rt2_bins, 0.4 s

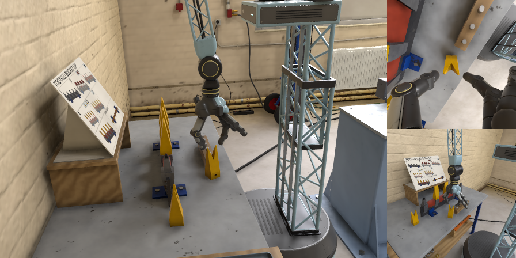R 353 358 144, 0 0 -100, -88 -48 0, 55, tips 0 -40 175, 30 125 156, 0 38 178, -30 125 157. Camera 425 1503 660, -1 -93 -37, -100 2 -4

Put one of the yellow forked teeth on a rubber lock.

0 128 129 85 127 128 126 163 128 128 128 128 128 128 128 128 128 128 128 128
